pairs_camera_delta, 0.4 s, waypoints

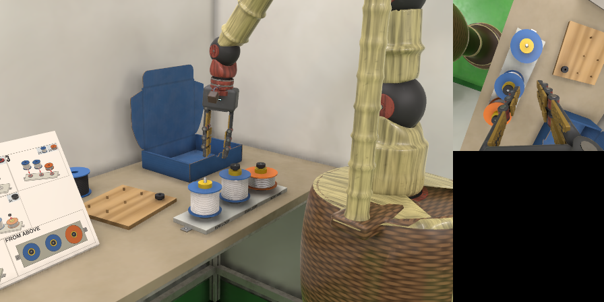R -29 -4 1416, -9 95 30, -97 -15 18, 40. Base. Camera 596, 1 -95 -30

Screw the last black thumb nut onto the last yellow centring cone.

position x=-40 y=+13 z=+7 rotation rx=+4.8 ry=-31.7 rz=-5.9 | base forward=+0 left=+0 turn_left=+0.0
